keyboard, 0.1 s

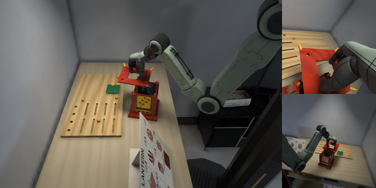R -1 611 852, -1 100 1, -61 -1 79, 28, tips 23 31 146, 20 103 151, 8 52 90, -13 48 80. Base. Camera 846, 2 66 75, 100 -3 0

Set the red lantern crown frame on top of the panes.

> d16 f3 s8 e1 z62
